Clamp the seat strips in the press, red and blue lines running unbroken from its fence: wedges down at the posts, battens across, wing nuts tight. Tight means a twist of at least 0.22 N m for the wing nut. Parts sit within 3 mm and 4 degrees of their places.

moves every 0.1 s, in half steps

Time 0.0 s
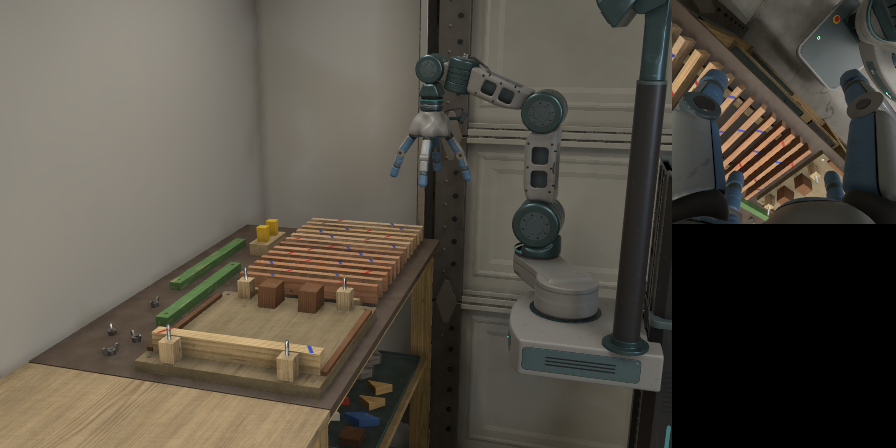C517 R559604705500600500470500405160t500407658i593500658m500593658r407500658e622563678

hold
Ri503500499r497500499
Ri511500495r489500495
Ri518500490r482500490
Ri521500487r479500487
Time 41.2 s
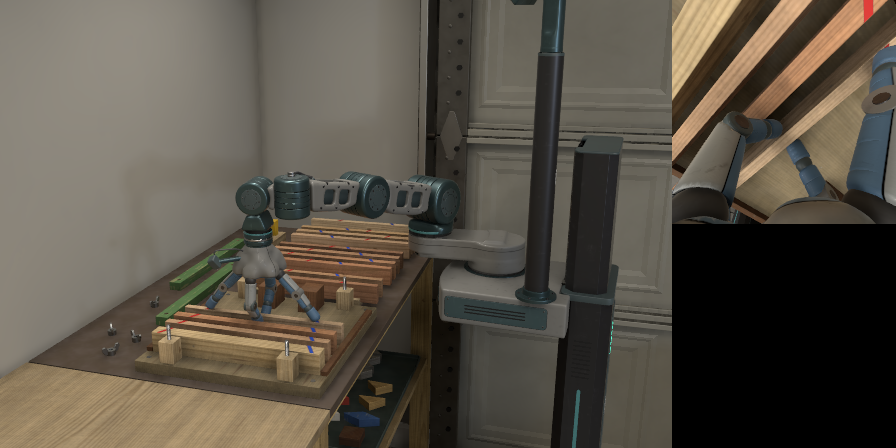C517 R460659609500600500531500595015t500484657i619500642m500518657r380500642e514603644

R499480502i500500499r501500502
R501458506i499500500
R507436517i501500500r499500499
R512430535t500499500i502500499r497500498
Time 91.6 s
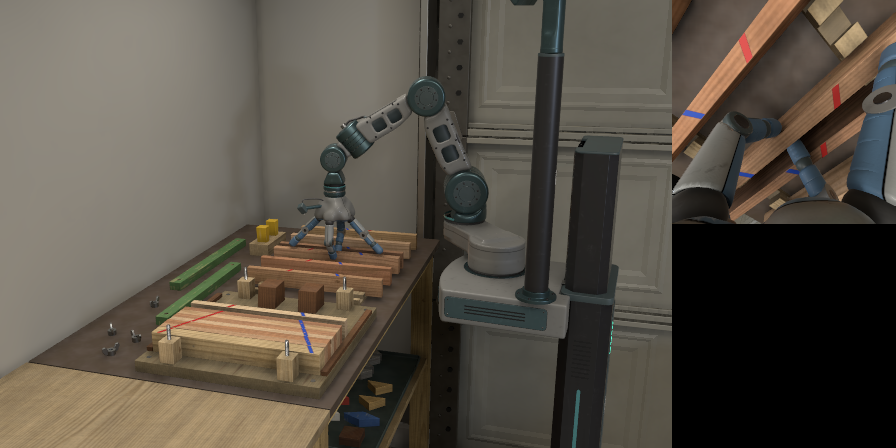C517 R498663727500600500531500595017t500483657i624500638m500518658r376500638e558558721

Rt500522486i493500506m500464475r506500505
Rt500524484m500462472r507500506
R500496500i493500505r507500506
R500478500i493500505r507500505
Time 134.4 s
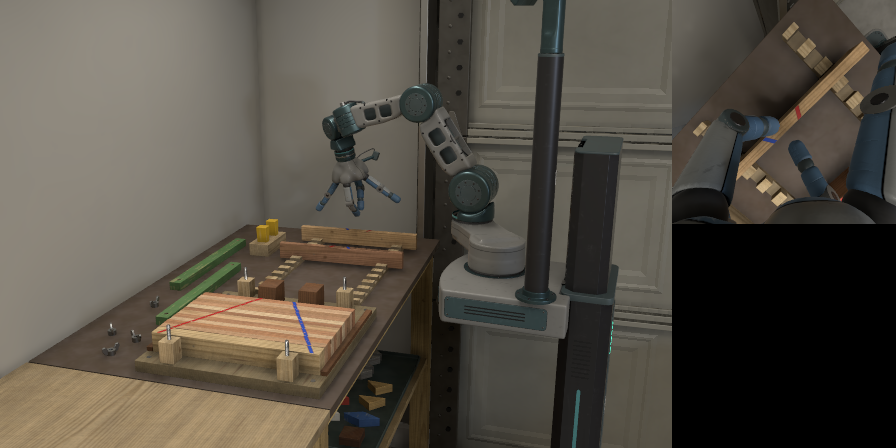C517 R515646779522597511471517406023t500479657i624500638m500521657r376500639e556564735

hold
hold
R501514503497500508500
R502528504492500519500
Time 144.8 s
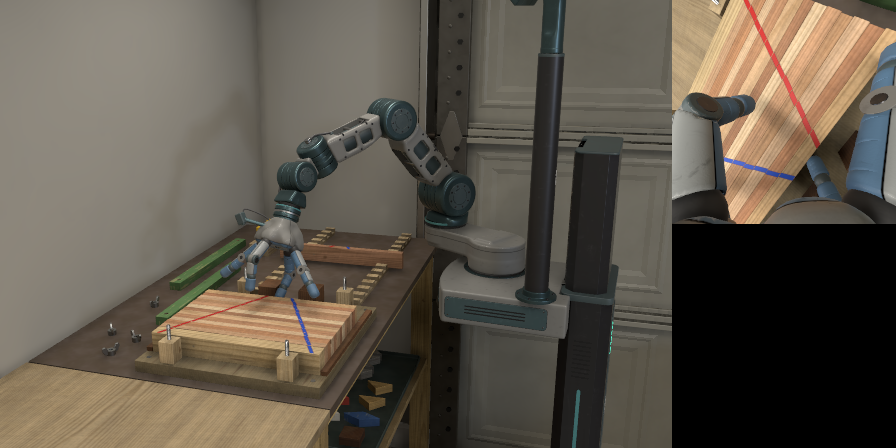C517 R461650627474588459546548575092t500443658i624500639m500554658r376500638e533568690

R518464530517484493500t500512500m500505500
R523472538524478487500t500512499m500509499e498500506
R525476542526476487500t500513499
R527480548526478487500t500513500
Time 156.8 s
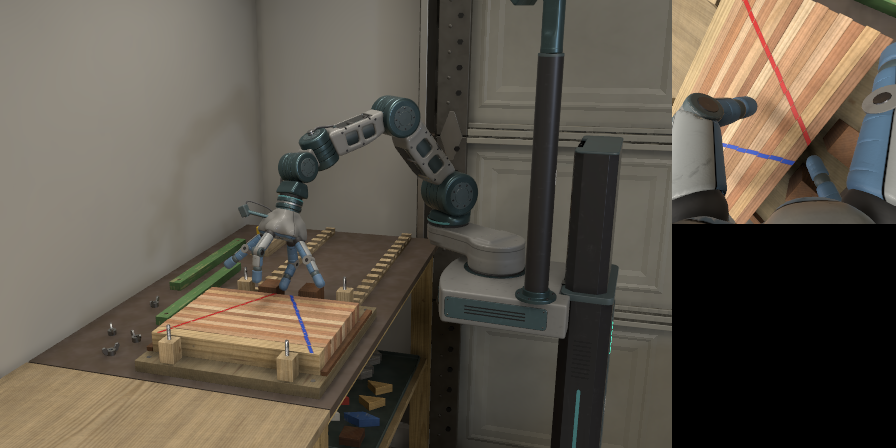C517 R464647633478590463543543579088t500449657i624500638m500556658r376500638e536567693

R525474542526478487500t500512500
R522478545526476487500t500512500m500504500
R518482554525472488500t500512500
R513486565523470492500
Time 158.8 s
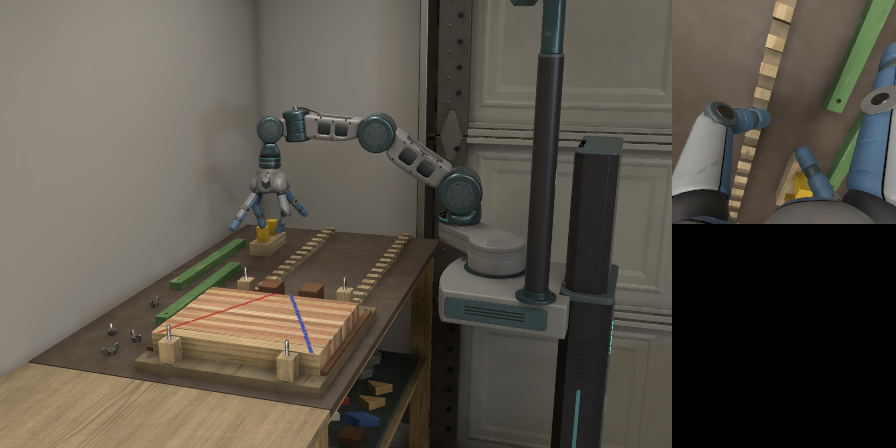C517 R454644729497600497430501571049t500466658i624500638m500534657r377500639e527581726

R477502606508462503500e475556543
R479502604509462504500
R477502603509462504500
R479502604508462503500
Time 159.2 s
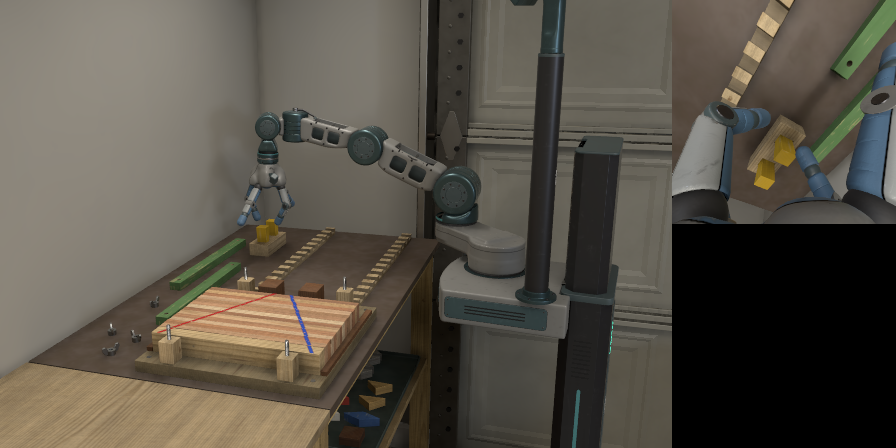C517 R449645755495600502411495546050t500465658i624500638m500534658r376500639e521591735

R480500591508466503500
R483500571505474503500
R489498544503484502500
R493498517
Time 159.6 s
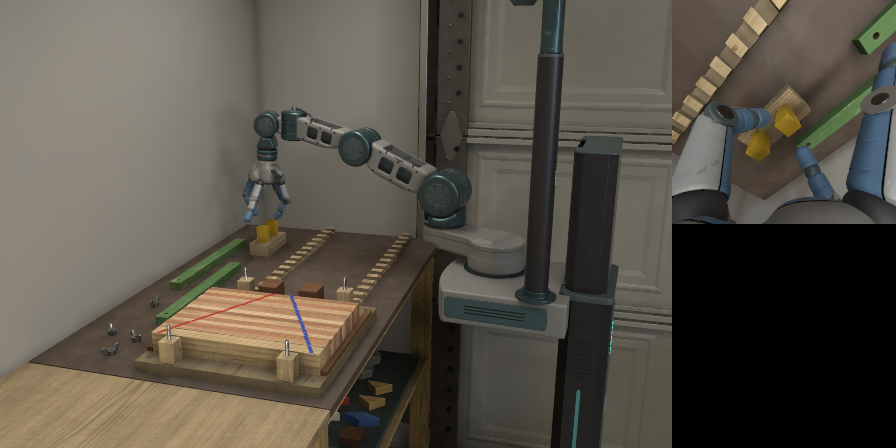C517 R447645767493600503405493530050t500465658i624500638m500534658r376500639e516593739

hold
hold
R498502499502500501500t500502500m500499500
R493522500t500505498m500493498
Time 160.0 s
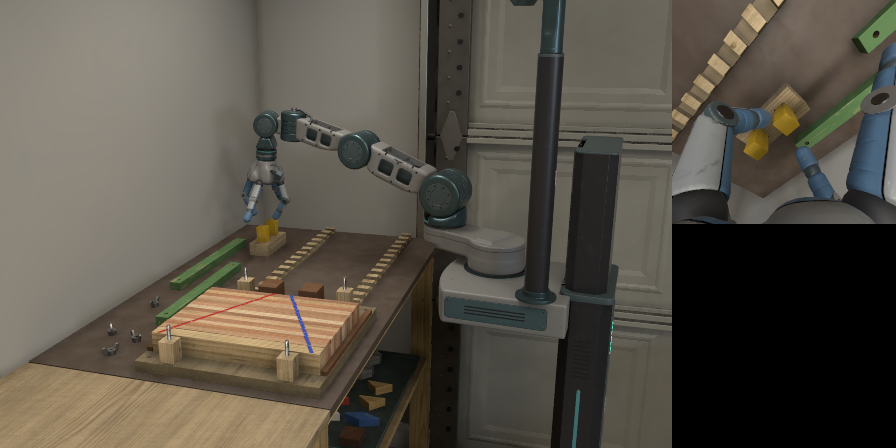C517 R446645767493600504405492530048t500466658i624500638m500534658r376500639e516595739

R492544502503502502500t500516494i497500503m500477491r502500502
R490552500t500507498i499500501m500490497r501500500
R493548500t500515494i497500503m500477489r503500502
R494540501t500493504i501500499m500511505r499500499
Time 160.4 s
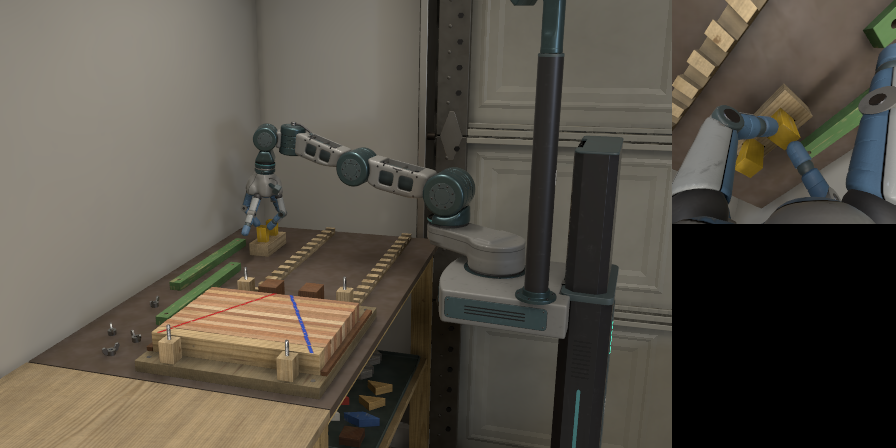C517 R444655768491599506405490531019t500478653i622500640m500517651r378500640e514607741

R496536499t500492504m500513506
R499536502i502500498m500508507
Rt500497501m500512507
R499508502500500500500t500507498i499500500m500496499r502500501
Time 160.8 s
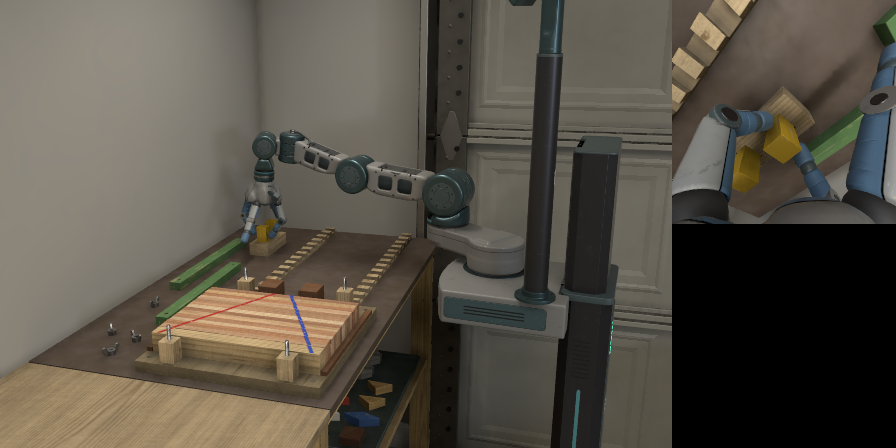C517 R444660768492600505405491531037t500470658i624500638m500526657r376500638e514612742

Rt500509497i498500502m500492496r504500504
Rt500504500i501500499m500496500r499500499
Rt500498501m500502501
Rt500511495i498500502m500482492r501500501
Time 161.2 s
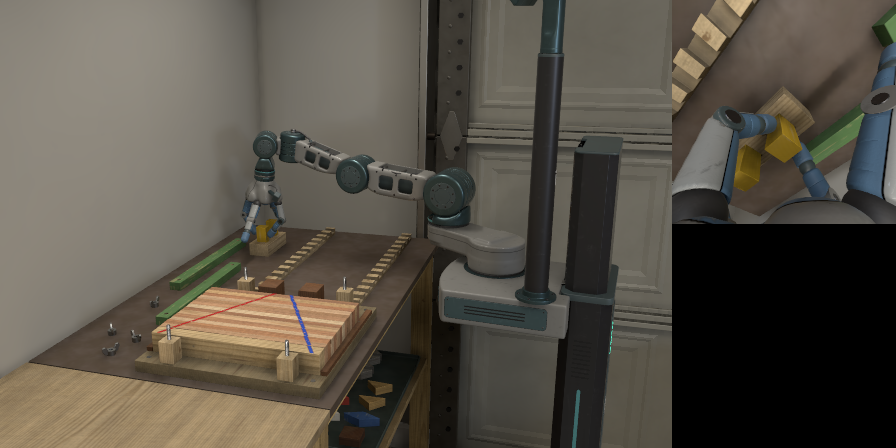C517 R444660768492599505405490531029t500475657i624500638m500523656r377500639e514612742

Rt500524485i495500504m500465476r504500504
Rt500532479i493500506m500456465r507500506
Rt500530481i493500506r507500506
R500490500i493500505m500458466r507500506
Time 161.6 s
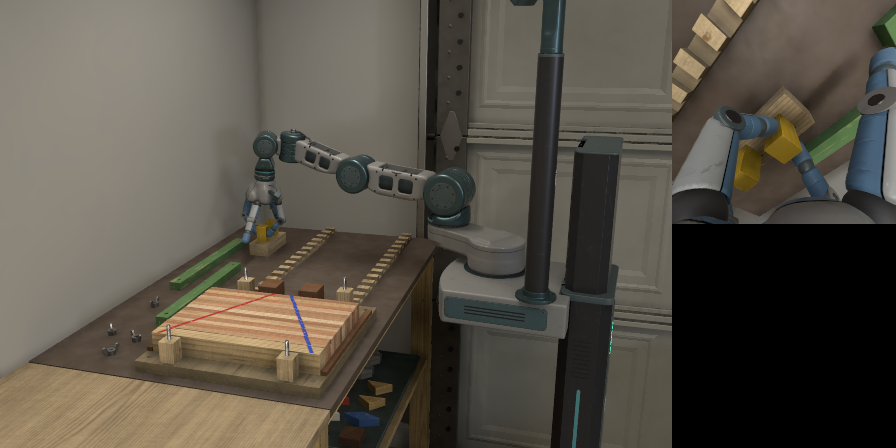C517 R444660768492600505405490531023t500478655i617500644m500520655r383500645e514612742

R500476500i493500505r507500505
R502456494i493500505r506500504
R502440487i493500505r504500503
R506438460t500529482i493500505r506500504
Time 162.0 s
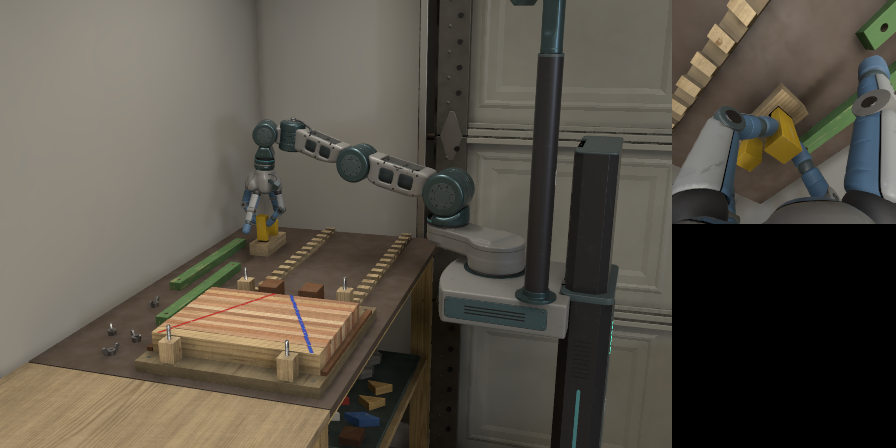C517 R444650766491599505405490531023t500478655i609500650m500520655r390500649e514604740

R508450425
R514464400r502500501
R513478390497500501500i501500499r501500501
R514486388494500501500
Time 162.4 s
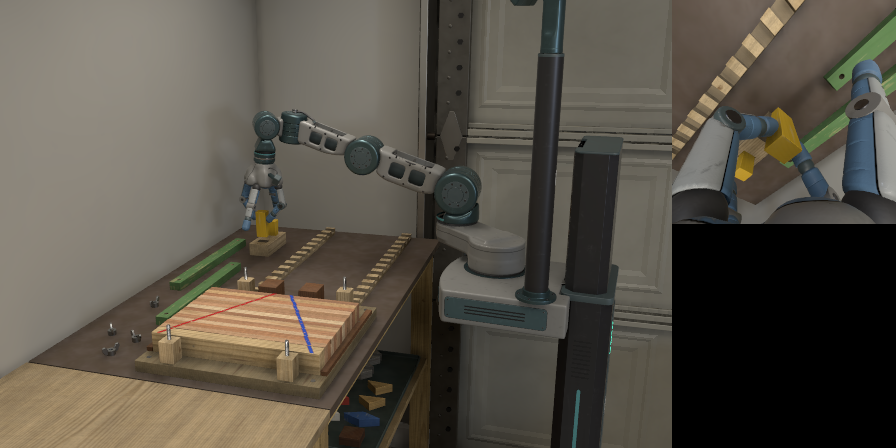C517 R446643748491599506405490531023t500478655i605500653m500520655r393500652e519598734

R514488388r502500501
R516488387496498499500i498500501r499500499
R514488385496498499500i496500502
R513488387494500501500r501500500
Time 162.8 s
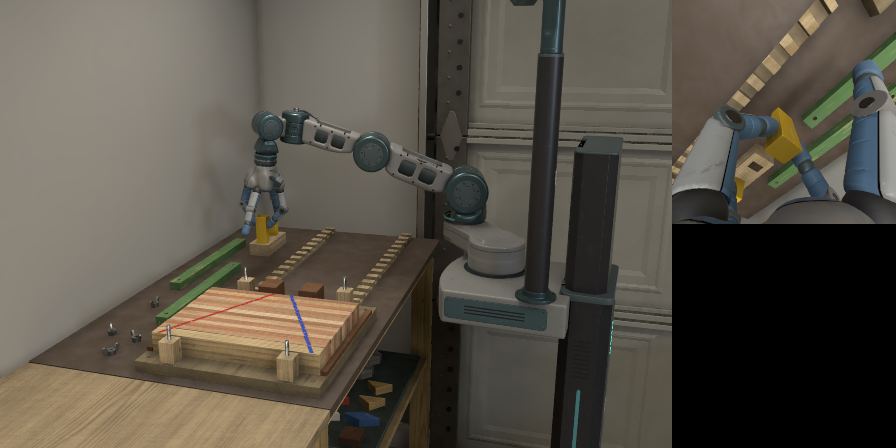C517 R449640721490599503405490531023t500478655i604500653m500520655r393500651e523594725

R514486388i496500502r504500502
R514486388496500499500i496500502
R514486388496500499500i496500502r505500503
R514488388496500502500
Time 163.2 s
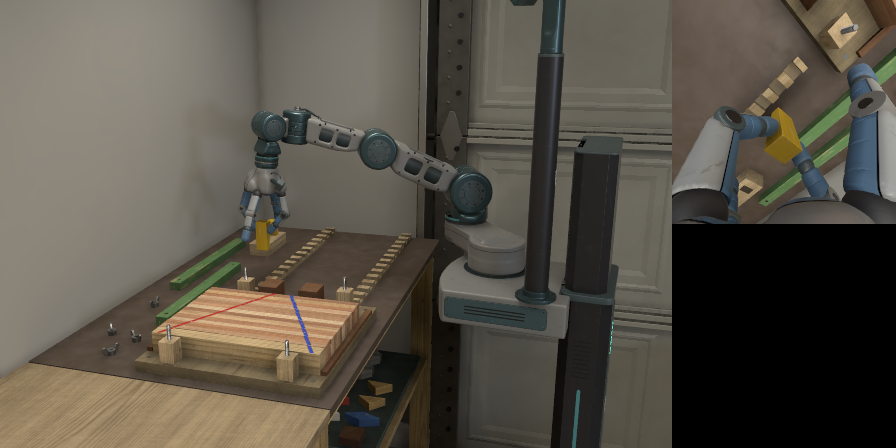C517 R452637698490599500406490531023t500478655i600500655m500520655r398500654e526590714

R513488390496500502500
R513492390i498500501
R513494387497498501500
R514500385497498501500
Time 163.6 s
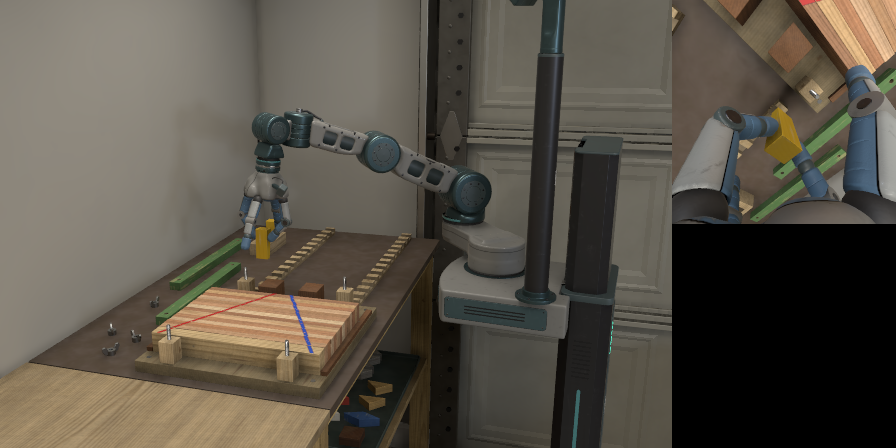C517 R454635677489599498406490531023t500478655i598500656m500520655r400500655e526590703

R514502388
R513508390
R513510394
R512516413
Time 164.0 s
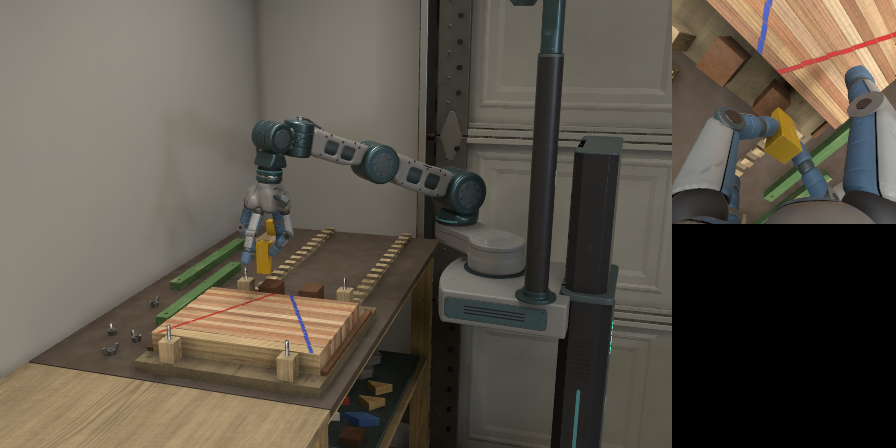C517 R457637651489599498405490531023t500478655i598500656m500520655r400500655e523594690

R506524443
R502522472
R501512491
hold
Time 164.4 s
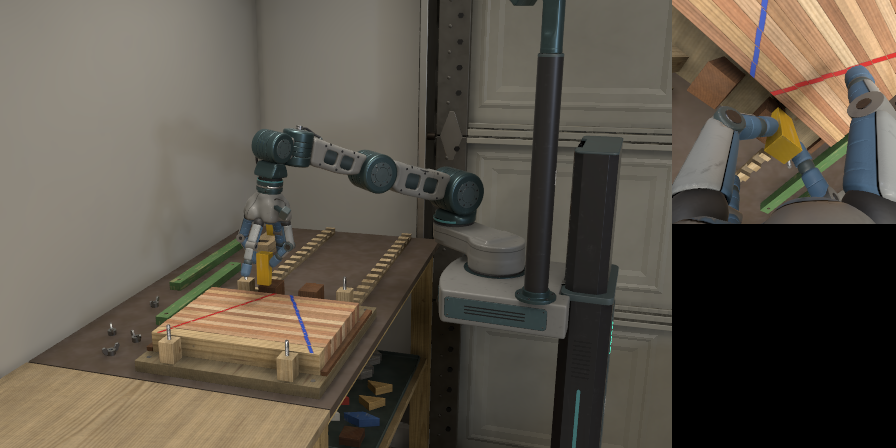C517 R458641646489599498405490531023t500478655i598500656m500520655r400500655e522598685

hold
hold
hold
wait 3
R500512500499502497500t500528483m500457465
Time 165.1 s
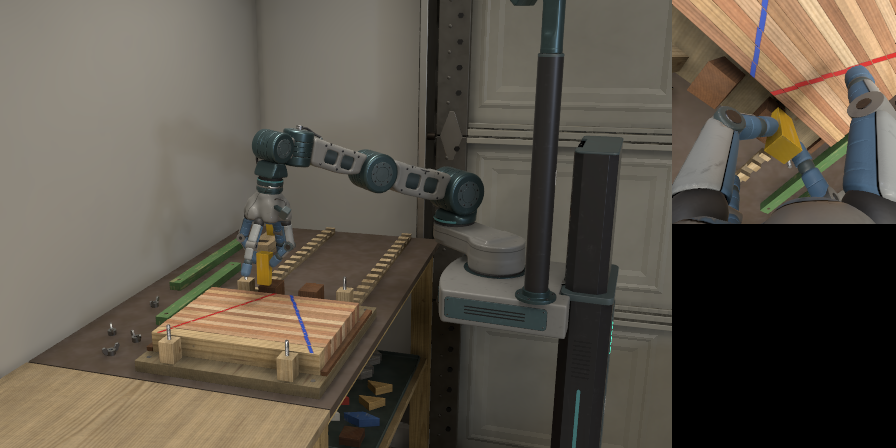C517 R458641646489599497405490531023t500478655i598500656m500520655r400500655e522598685

R498526496501502496500
R498536496
R498536496
R499532497
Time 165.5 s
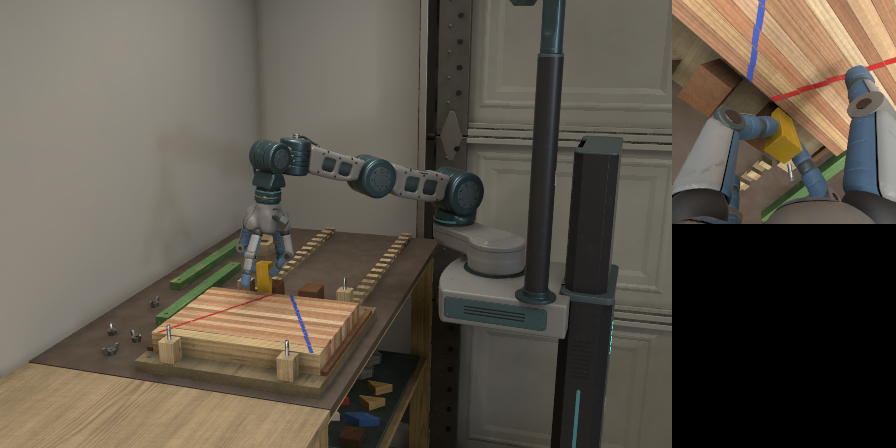C517 R458647645491600498406492532023t500478655i598500656m500520655r400500655e521602685

R499524497
hold
R502510504
hold
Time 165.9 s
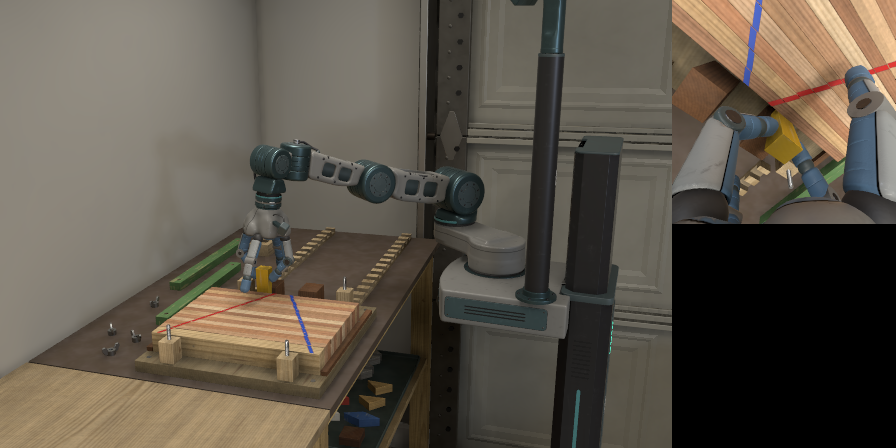C517 R458649644490599497406491532023t500478655i598500656m500520655r400500655e520605684

hold
R501504503t500515493m500475486
R501494503t500501500m500501500
R501472503t500498500m500502500
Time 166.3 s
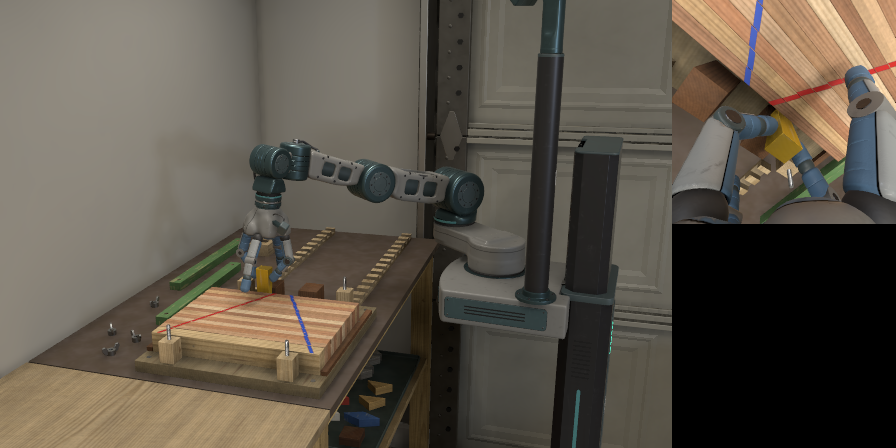C517 R458649644491600498405492532026t500477656i598500656m500522656r400500655e520604684

R501448506t500497500m500504500
R500438522
R499450540t500501499m500499499
R496474573503500499500t500494501i512500493m500507501r489500494
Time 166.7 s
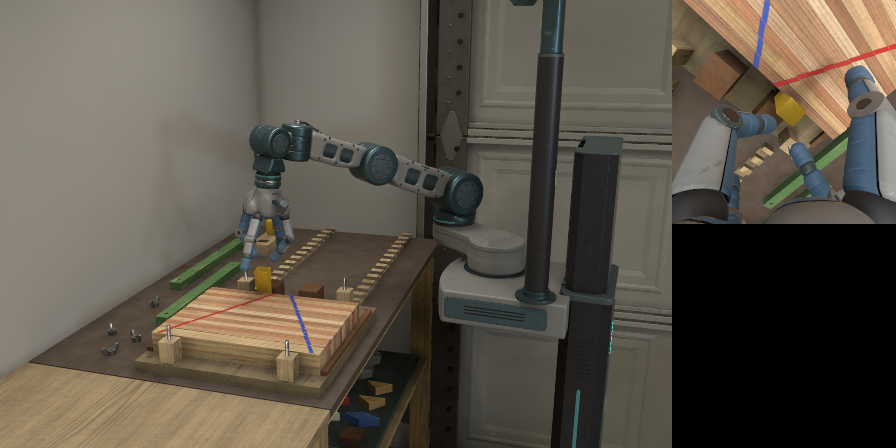C517 R458638651491600498406492532030t500475655i598500656m500524655r400500655e522594687

R493494598t500493502i515500491m500509502r486500491
R494506610503502499500t500492502i517500490m500509502
R494506610502500501500i516500489m500506501r486500489
R495506609503500502500i512500490
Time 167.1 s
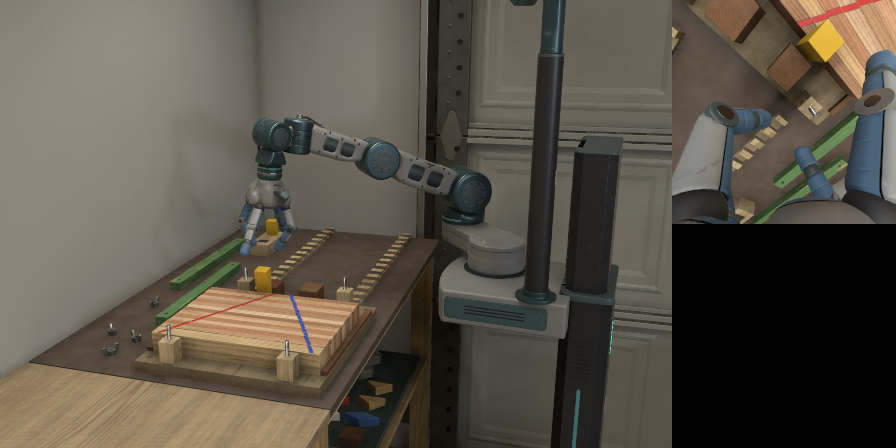C517 R456638673490599500406490532047t500467657i618500644m500533657r383500645e525593699

R494506610t500499500i508500493r491500492
R494508610503500499500t500499500
R494506610503500499500i502500498r497500497
R494506610504500501500
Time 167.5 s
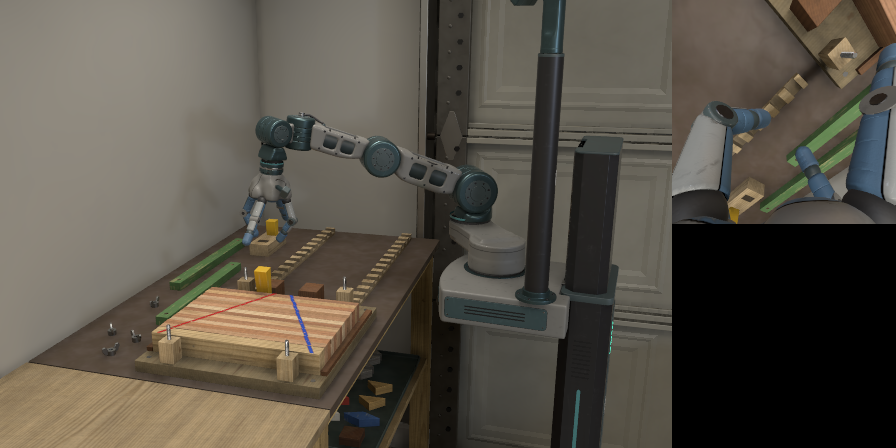C517 R455640694490599501406490532049t500466657i623500639m500534657r377500639e527594711

R494506610i501500499
R494506610504500501500
R494506610
R494506610
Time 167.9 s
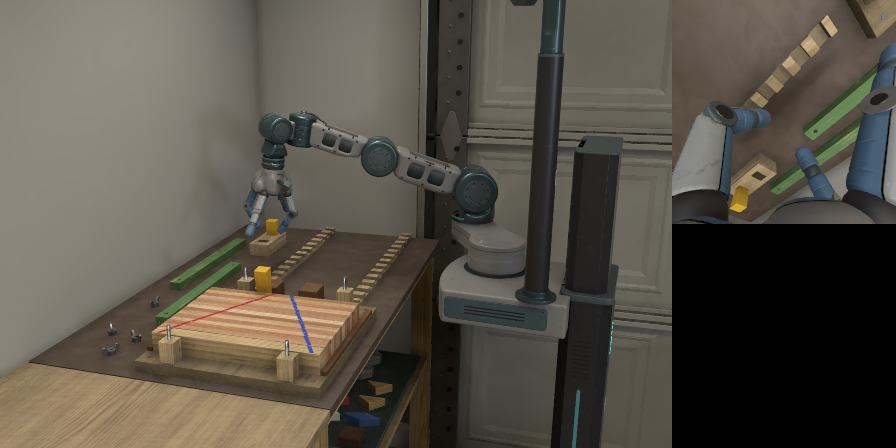C517 R454641720489599504406489531049t500466657i624500638m500534657r376500638e528596722

R494506610503500502500
R495506609
R493506608504500501500
R494506610
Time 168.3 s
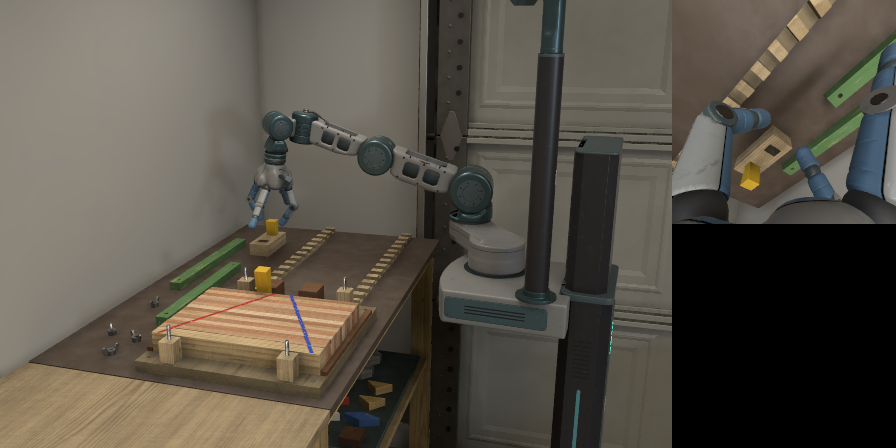C517 R453642743489599506406487531049t500466657i624500638m500534657r376500638e527598733

R494506610503500502500
R494506610503500502500
R495506609503502502500
R493506608504500501500
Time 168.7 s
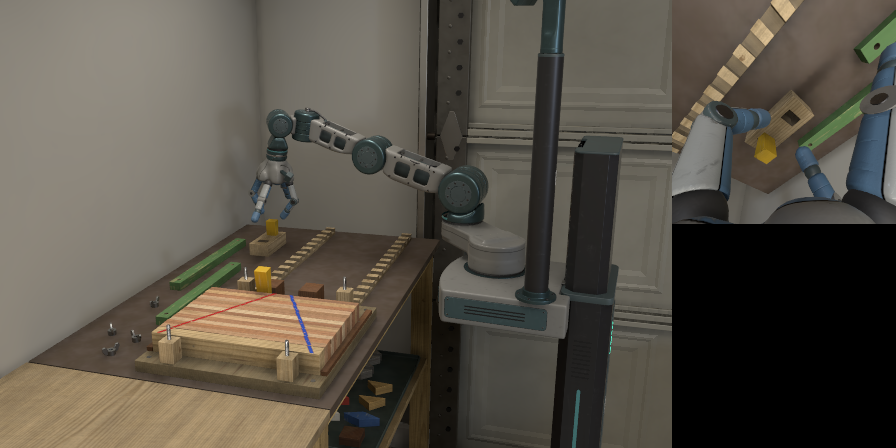C517 R452644767488599507406486531049t500466657i624500638m500534657r376500638e525599743

R493504605506500502500
R493504588
R494502564
R498500535
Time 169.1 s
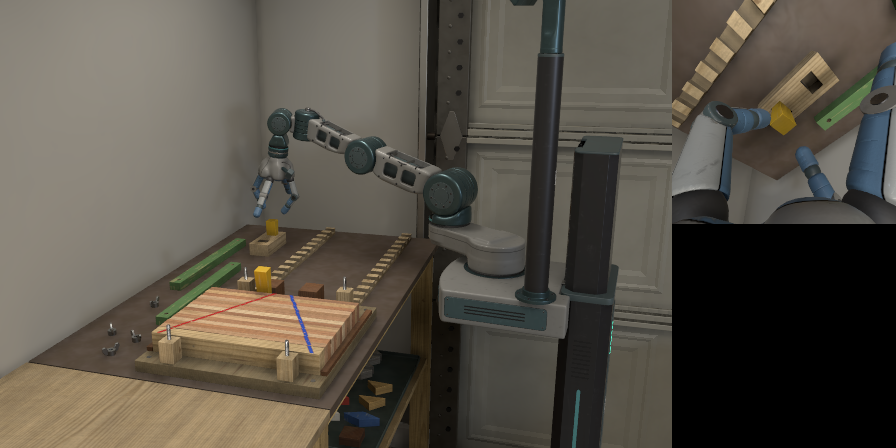C517 R451645784487599509406485530049t500466657i624500638m500534657r376500638e521600748

hold
hold
R497498501
hold
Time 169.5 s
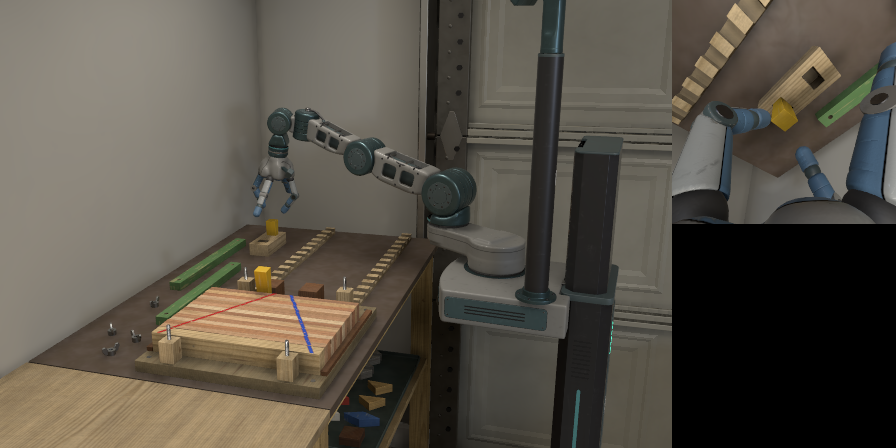C517 R451645784487599510406485530049t500466657i624500638m500534657r376500638e520601748

hold
R499518497t500504500m500497500
R498534496t500508497i499500501m500488496r502500502
R496544499t500503500i500500499m500497500r499500500
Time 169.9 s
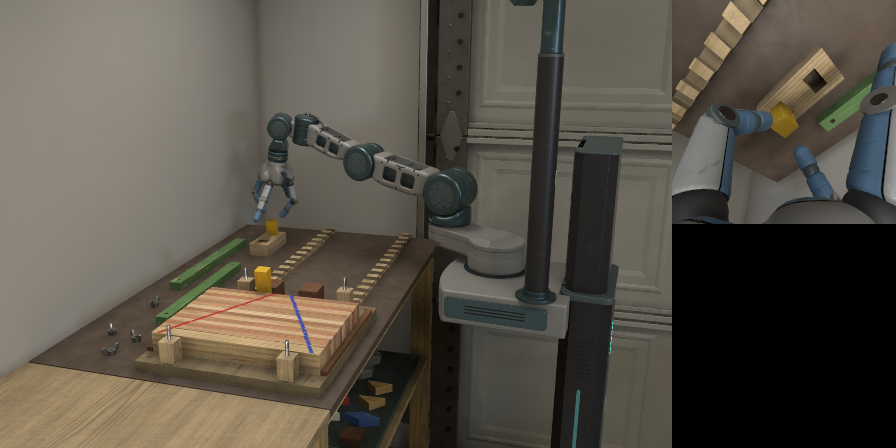C517 R451649784487599510406485530038t500471656i624500639m500528656r377500639e520605749

R496542499501500503500t500510496i499500501m500484494r502500502
R497538501t500498502i501500499m500503502r499500499
R497532505t500508497i498500502m500487495r502500502
R491528506t500495503i501500499m500508504r499500499e475512495
